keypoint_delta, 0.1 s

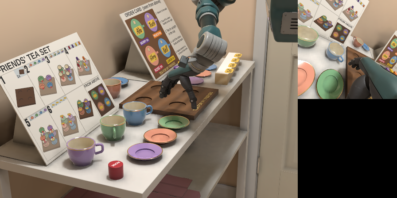R 82 569 1439, -3 100 2, -72 -4 69, 96, tips 15 -17 120, 21 111 121, 4 112 123, -13 112 119, -28 109 99. Base. Camera 1433, -1 36 93, 100 2 0

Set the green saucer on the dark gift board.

R502505497501499501501500501t500500500i500500500m500500500r500500500l500501500 B500500500
